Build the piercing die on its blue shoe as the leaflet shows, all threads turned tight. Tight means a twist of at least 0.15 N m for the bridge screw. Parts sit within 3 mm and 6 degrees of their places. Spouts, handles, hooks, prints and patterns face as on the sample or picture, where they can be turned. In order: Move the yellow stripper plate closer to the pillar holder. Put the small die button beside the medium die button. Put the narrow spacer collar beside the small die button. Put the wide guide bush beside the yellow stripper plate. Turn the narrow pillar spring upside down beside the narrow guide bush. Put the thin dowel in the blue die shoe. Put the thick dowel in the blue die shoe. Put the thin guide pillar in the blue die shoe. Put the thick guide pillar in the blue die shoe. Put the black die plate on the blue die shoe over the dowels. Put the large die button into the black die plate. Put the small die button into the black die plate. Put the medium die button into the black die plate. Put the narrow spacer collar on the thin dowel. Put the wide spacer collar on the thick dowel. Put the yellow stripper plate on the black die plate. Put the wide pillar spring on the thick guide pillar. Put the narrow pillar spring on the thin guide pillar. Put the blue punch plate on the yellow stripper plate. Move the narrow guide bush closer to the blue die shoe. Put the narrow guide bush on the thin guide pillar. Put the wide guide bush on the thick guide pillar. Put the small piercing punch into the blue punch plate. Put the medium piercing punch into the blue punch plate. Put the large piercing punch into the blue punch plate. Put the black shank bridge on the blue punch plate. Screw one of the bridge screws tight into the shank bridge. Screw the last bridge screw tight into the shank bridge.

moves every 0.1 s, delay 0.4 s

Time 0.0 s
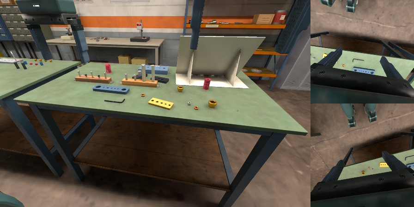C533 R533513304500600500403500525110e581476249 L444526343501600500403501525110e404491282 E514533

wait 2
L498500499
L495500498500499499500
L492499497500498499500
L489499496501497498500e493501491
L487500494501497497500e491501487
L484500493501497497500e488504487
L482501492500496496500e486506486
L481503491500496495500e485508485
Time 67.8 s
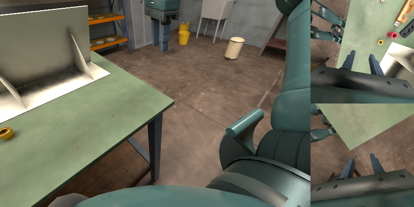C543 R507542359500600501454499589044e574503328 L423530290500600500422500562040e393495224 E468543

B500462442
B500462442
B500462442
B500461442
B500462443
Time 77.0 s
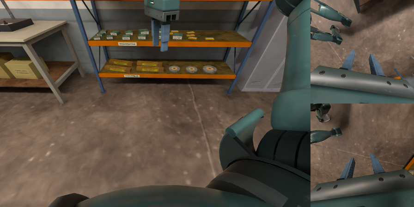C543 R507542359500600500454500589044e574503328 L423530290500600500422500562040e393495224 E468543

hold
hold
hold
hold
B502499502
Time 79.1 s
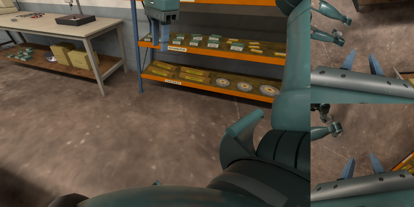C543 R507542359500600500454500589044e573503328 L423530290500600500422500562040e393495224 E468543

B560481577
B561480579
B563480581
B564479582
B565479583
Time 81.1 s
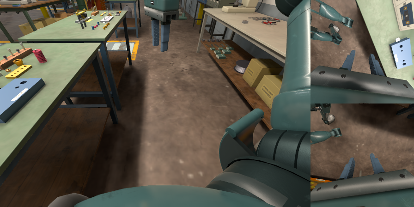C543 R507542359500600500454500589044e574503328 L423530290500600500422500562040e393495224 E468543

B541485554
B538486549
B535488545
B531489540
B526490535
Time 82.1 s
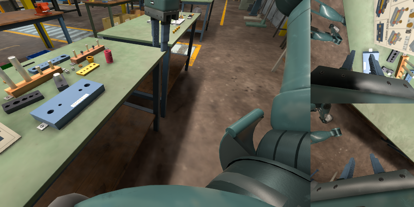C543 R507542359500600500454500589044e574503328 L423530290500600500422500562040e393495224 E468543

B502499504
B500498506
B501495514
B502491524
B503487534
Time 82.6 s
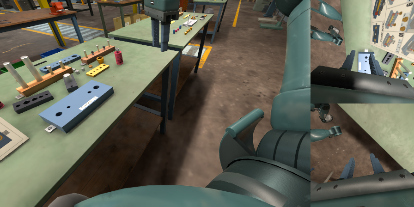C543 R507542359500600500454500589044e574503328 L423530290500600500422500562040e393495224 E468543

B504483543
B504481551
B505479558
B506477564
B506474569
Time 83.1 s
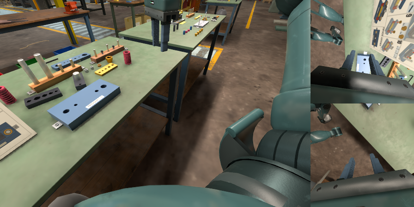C543 R507542359500600501454499589044e574503328 L423530290500600500422500562040e393495224 E468543

B506473573
B507472577
B508471579
B508470579
B507471578
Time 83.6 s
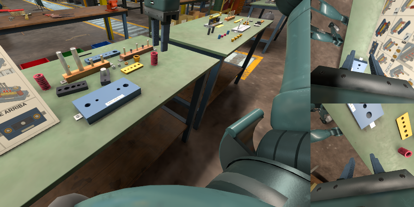C543 R507542359500600500454500589044e574503328 L423530290500600500422500562040e393495224 E468543

B507472577
B507473575
B506474571
B506476565
B505478559
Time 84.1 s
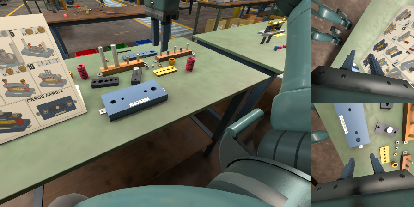C543 R507542359500600500454500589044e574503328 L423530290500600500422500562040e393495224 E468543

B504481552
B504484544
B503487536
B502490527
B501494517
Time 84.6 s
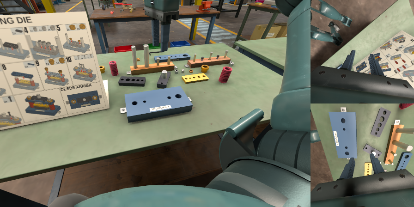C543 R507542359500600500454500589044e574503328 L423530290500600500422500562040e393495224 E468543

B501497508
hold
hold
hold
hold
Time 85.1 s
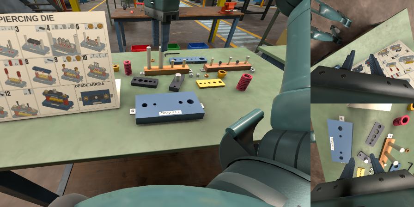C543 R507542359500600500454500589044e574503328 L423530290500600500422500562040e393495224 E468543

hold
R510501507
R522503514500500500481
R534505521
R541506526
R546507530500501500500e520512496
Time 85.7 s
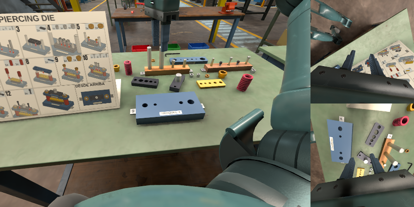C543 R507542359500600501454499589044e575504328 L423530290500600500422500562040e393495224 E468543

R549508532e518511496
R550508531
R549509531499501499500
R548510531
R548511531
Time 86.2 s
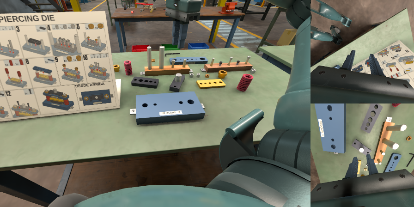C543 R528545373499600500455499589025e586510327 L423529290500600500422500562040e393494224 E468543

R548514530
R545518529501501500500e499506504
R537524524e499506504
R527528518
R515528511
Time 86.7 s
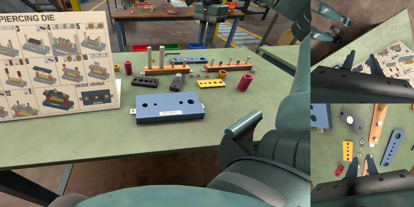C543 R555550391500600499455500590025e589517327 L423529290500600500422500562040e393495224 E468543

R506523505
R500512501
hold
R500500500
R500500500
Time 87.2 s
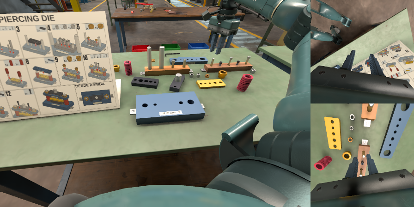C543 R571564401500600500456500590025e590522328 L423530290500600500422500562040e393495224 E468543

R500501500
R502506502
R503512504
R503516503
R501516501500500500475
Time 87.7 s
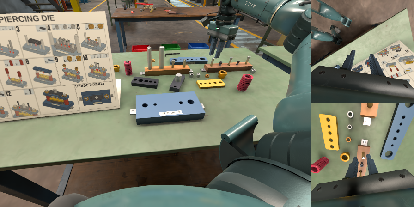C543 R571566401500600500456500590025e590522328 L423530290500600500422500562040e393495224 E468543

R500511500
R500504500
hold
hold
hold
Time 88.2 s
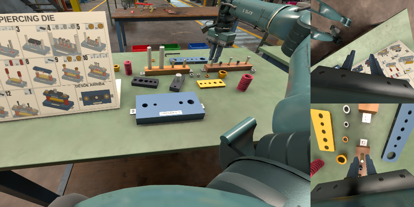C543 R572573402500600500456500590011e591525329 L423530290500600500422500562040e393495224 E468543

hold
R500497500
R500495500
R500496500
R500498500
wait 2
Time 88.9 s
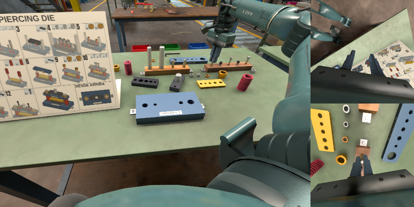C543 R572572402500600500456500590008e591524329 L423530290500600500422500562040e393495224 E468543

R499486499
R495474496
R481474481499502500500
R467482466499504499500
R459489458500506499500e518498486
R456493454500507500500e514499489
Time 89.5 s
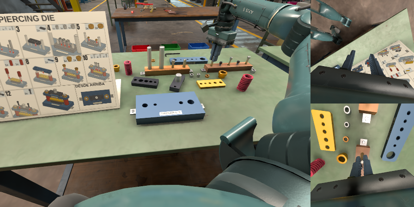C543 R571568401500600501456499590008e590522328 L423530290500600500422500562040e393495224 E468543

R455496453499507501500e509500493
R454498454499506501500e503499497
R454499453500506500500e499495499
R454499453500507500500e494490501
R454499453499507501500
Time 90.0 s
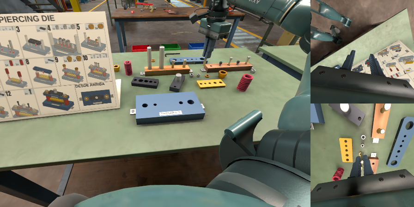C543 R549560379501600501466500594008e597521323 L423530290500600500422500562040e393495224 E468543

R453501453499507501500
R453502453500507501500
R454502454500507501500e475479507
R458504457499507501500e472478506
R464507463499506500500e473482506
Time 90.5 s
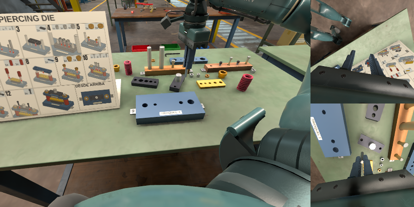C543 R527559356501600500477500597008e593516324 L423530290500600500422500562040e393495224 E468543

R475513474499504500500e479490506
R485515485
R493510494
hold
R500500500500500501500
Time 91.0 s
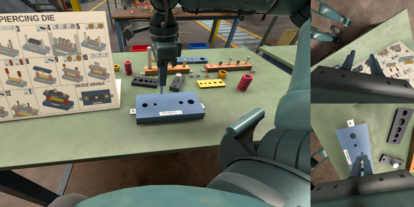C543 R505562333501600500488500599008e580506328 L423530290500600500422500562040e393494224 E468543

hold
R500500500
hold
R501502499
R501504499
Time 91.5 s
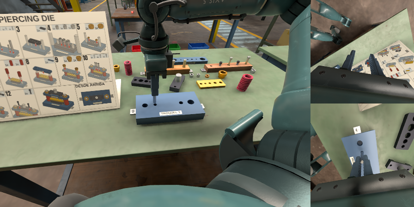C543 R503566331500600500489500599008e578507328 L423530290500600500422500562040e393495224 E468543

R501505500
R500505500500499500500
R500505500500493500500
R500505500500485500500
R500505500500482500500
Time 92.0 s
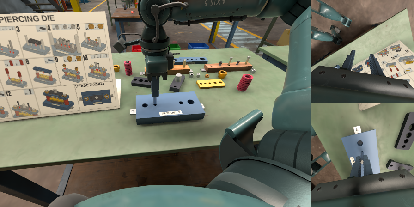C543 R503567330500600500489500599008e579507329 L423530290500600500422500562040e393495224 E468543

R501507500500482500500
R501509500500482500500
R501510500499483499500e499503502
R501510500499489499500
hold
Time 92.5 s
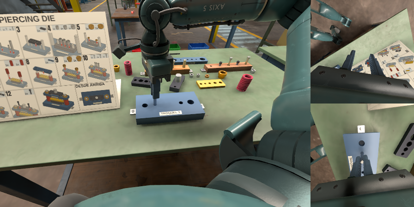C543 R503568331500600500465499594008e579510330 L423530290500600500422500562040e393495224 E468543

hold
R500504500499500500510
R500501500499500500507
R500500500
hold
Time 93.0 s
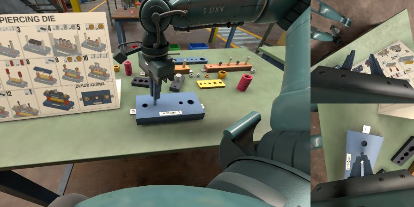C543 R503569331500600501450499587008e579510330 L423530290500600500422500562040e393495224 E468543

hold
hold
hold
hold
R499489500
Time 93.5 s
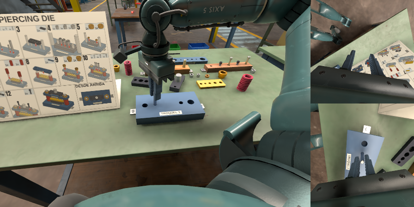C543 R503569330500600500450500587015e579510330 L423530290500600500422500562040e393495224 E468543

R500480500
R500484500
R500492500
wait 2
R500501500500500499485
hold
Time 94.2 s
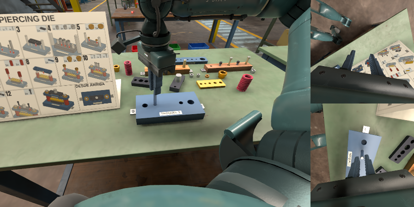C543 R503563331500600500450500587015e579508329 L423530290500600500422500562040e393495224 E468543

R500501500500500500500
hold
hold
R500502500
R500504500
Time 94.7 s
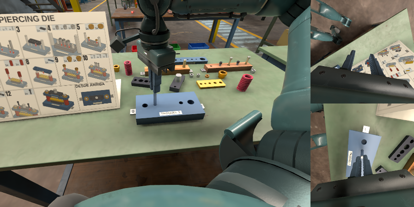C543 R503563330500600500450500587000e578508329 L423530290500600500422500562040e393495224 E468543

R500507500
R501509500
R501511500
R502514500
R502518500
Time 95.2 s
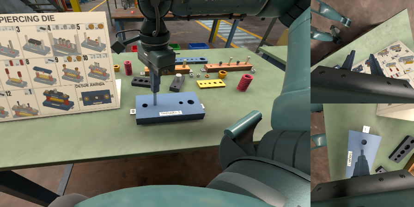C543 R503564330500600500450500587000e579509329 L423530290500600500422500562040e393495224 E468543

R502520500
R502522500e499504502
R502523501
R503522500
R503522500
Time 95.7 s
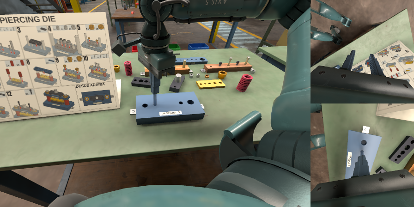C543 R503565331499600501450498587000e579510330 L423530290500600500422500562040e393495224 E468543

R503520500
hold
hold
R505500507
R509484517498500498525
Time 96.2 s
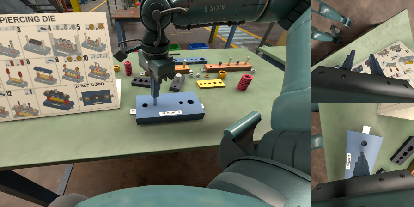C543 R503568331499600501450498587000e579510330 L423530290500600500422500562040e393495224 E468543

R515478533500501500500
R523484545500501500500e515505495
R528493554500502500500e513508497
R529496557500502500500e509509499
R530498557500502500500e504507501
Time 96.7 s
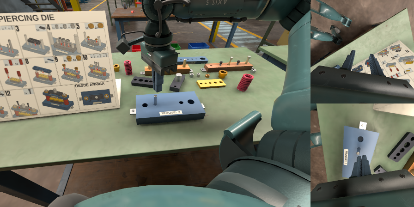C543 R507562338500600500451500587012e582511329 L423530290500600500422500562040e393495224 E468543

R530500557
R529501558501502499500
R528502557501502499500
R526504552
R523507545501501500500
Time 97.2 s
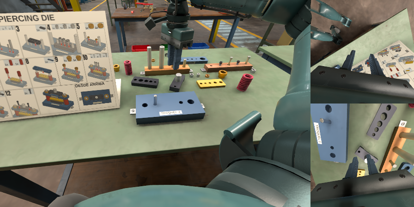C543 R523560369499600499453500588025e586515329 L423529290500600500422500562040e393494224 E468543

R516511532501502500500
R509513519
R503509509
hold
hold
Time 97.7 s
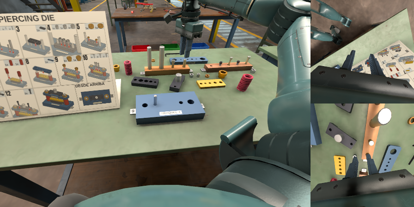C543 R536563395500600499456500590025e579518333 L423529290500600500422500562040e393494224 E468543

hold
R501507502
R502514503
R502518502e501503501
R501517501500500500475
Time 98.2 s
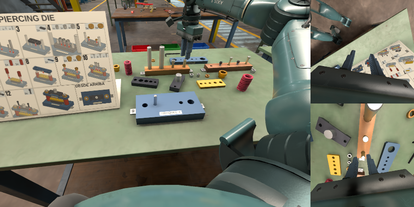C543 R537565397500600500456500590025e578519334 L423529290500600500422500562040e393495224 E468543

R500510500
R500504500
R500501500
hold
R500498500
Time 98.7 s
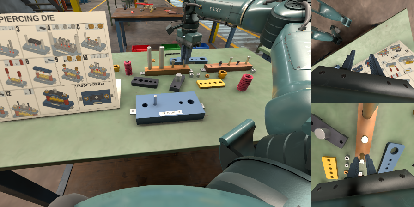C543 R537573398500600500456500590013e578521334 L423530290500600500422500562040e393495224 E468543

R500496500
R500496500
hold
R500499500
hold
R500497500
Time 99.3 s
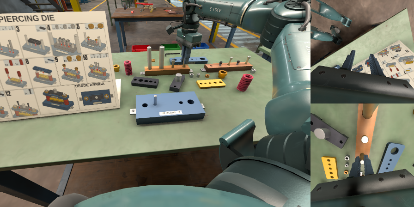C543 R537572398500600500457500590011e578520334 L423530290500600500422500562040e393495224 E468543

R500486500
R499474496
R496470479500502500500
R492472461500505500500
R490482448500508500500
R489492441499509500500
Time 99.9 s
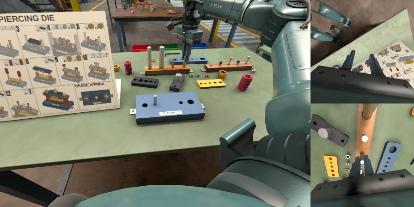C543 R537566397500600500457500590011e578518334 L423530290500600500422500562040e393495224 E468543

R489499437499510500500e526502484
R488501436499510500500
R487503436499510500500
R488504438499510500500
R490507443499509500500
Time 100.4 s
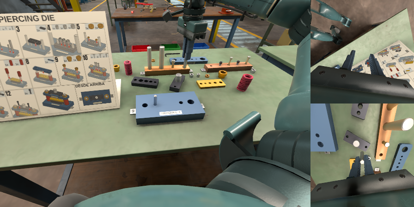C543 R532557369500600501470499595011e592517325 L423530290500600500422500562040e393495224 E468543

R491510451499508500500
R493514467499506500500
R496517482499503501500
R499512492e502501498
hold
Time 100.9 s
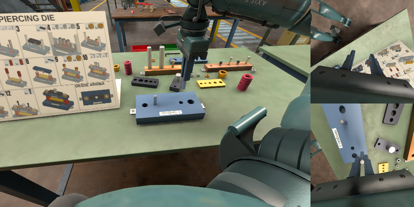C543 R526561338501600501486499599011e598519321 L423529290500600500422500562040e393494224 E468543

hold
hold
R499502501
R498504502
R499504501
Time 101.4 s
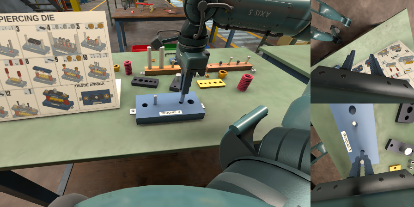C543 R525565333500600500489500599011e599520321 L423529290500600500422500562040e393494224 E468543

R500504500500499500500
R500505500500493500500
R500505500500486500500
R500506500500482500500
R500508500500481500500
R501510500500481500500
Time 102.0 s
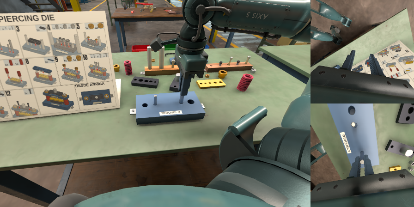C543 R525567333500600500487500599011e599520321 L423529290500600500422500562040e393494224 E468543

R501511500500483500500
R501510501499489500500
hold
hold
hold
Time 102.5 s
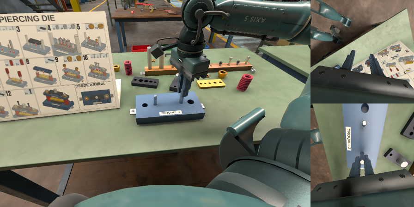C543 R525568333500600501456499590011e599522322 L423530290500600500422500562040e393495224 E468543

R500505500500500499510
R500501500500500499507
R499497501
hold
R500499500
